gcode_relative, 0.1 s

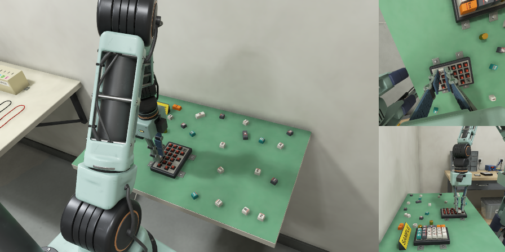R 387 211 55, 0 1 -100, 99 12 0, 16. Base. Camera -106 -338 847, 57 46 -69, 55 -83 -10

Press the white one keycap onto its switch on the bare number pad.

G91 G1 X-0.2 Y0.0 Z-4.7 A0.0 B0.0 C0.0 S8.2
